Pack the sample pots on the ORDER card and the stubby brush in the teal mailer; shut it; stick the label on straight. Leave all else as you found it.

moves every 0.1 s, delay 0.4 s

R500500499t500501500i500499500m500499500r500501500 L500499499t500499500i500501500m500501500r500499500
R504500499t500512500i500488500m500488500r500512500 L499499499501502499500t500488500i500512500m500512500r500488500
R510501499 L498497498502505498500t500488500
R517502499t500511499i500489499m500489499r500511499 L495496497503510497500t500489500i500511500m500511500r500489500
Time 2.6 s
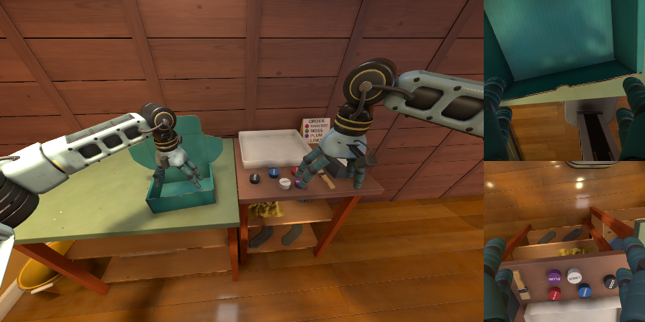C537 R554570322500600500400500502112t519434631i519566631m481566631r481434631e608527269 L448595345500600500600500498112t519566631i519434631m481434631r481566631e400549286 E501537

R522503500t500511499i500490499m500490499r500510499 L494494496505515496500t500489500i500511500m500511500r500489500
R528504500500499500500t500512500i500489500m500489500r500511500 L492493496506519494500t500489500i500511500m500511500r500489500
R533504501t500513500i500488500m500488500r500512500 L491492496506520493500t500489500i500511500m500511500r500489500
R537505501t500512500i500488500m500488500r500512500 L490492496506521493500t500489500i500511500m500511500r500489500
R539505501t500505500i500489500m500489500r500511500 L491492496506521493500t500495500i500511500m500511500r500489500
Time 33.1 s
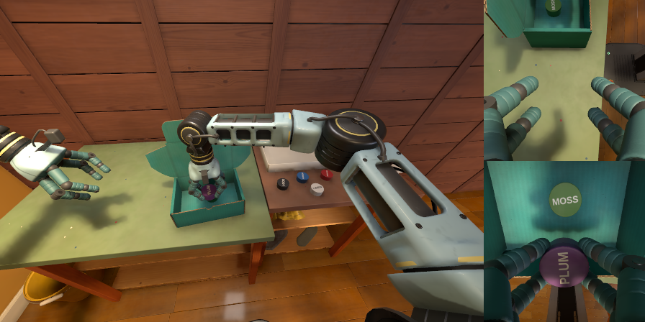C540 R475601330500600500597500522027t519479630i519521631m481521630r481478631e549541311 L405578319556582513523500403051t519534631i519466631m481466631r481534631e377554239 E487540

R501526499t500502499i500497499m500497499r500503499
R501519499t500499500i500501500m500501500r500499500
Rt500497500i500503500m500503500r500497500
R501504499t500495500i500505500m500505500r500495500
Rt500489500i500511500m500510500r500490500
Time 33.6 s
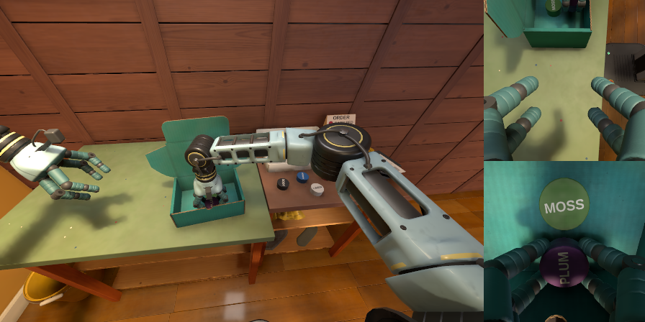C540 R475618330500600499597500522027t519478631i519522631m481522631r481478631e549548312 L405578319556582513523500403051t519534631i519466631m481466631r481534631e377554239 E487540

Ri500509500m500509500
Rt500495500i500506500m500506500r500495500
Ri500502500m500502500
hold
R501498499
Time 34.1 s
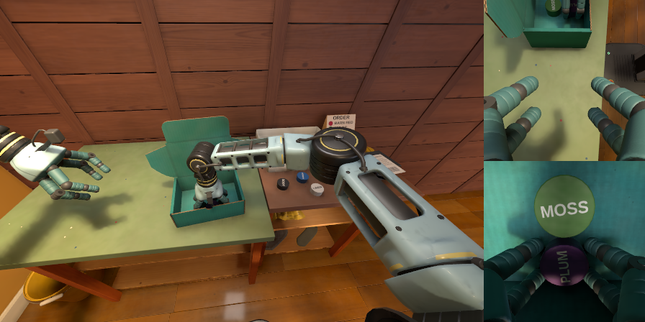C540 R475622330500600500597500522044t519470631i519530631m481529631r481470631e548551312 L405578319556582513523500403051t519534631i519466631m481466631r481534631e377554239 E487540

R501489499
R501477499
R502460500e502479498
R504448500t500499500i500501500m500501500r500499500
R511444503
R522449506500499500500
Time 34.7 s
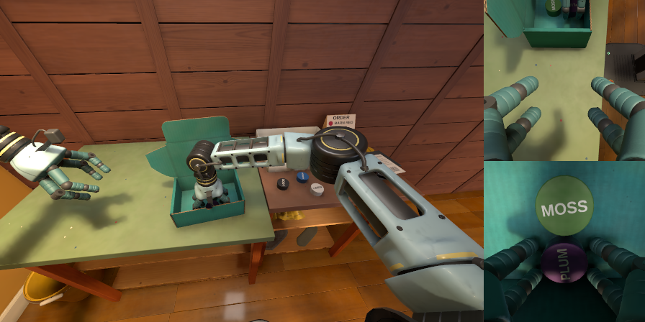C540 R475620330500600500597500522050t519467631i519533631m481533631r481467631e549550312 L405578319556582513523500403051t519534631i519466631m481466631r481534631e377554239 E487540

R539466512
R554483518500498500500
R562495521
R565500522500498499500
R565502521500498499500
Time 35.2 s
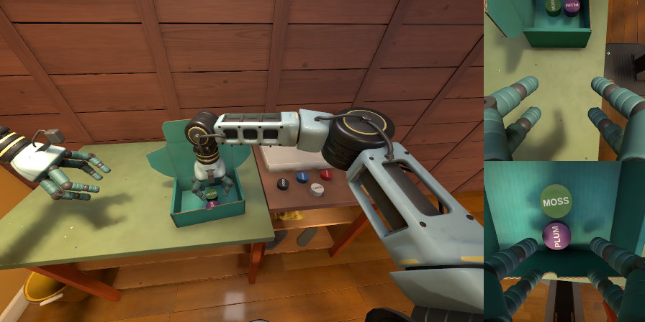C540 R480599332499600500597500523051t519466631i519533631m481533631r481467631e553540311 L405578319556582513523500403051t519534631i519466631m481466631r481534631e377554239 E487540

R565502521
R565503521499498499500e543505486
R565505522e539506485
R565506522500498499500e536507484
R564507521e532507484
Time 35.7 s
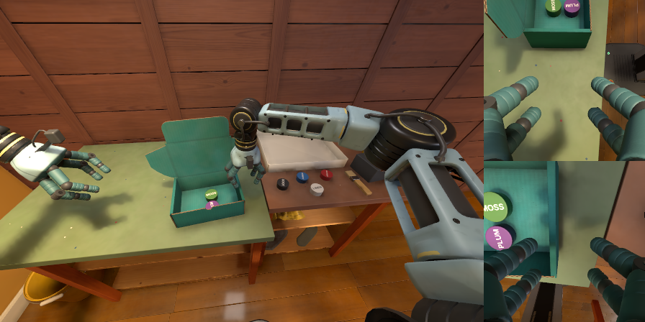C540 R506596341499600501597501526051t519466631i519533631m481533631r481467631e574540309 L405578319556582513523500403051t519534631i519466631m481466631r481534631e377554239 E487540

R564507521500498499500e528506484
R564507521
R564507521500498500500
R563508521
R563508521501498500500
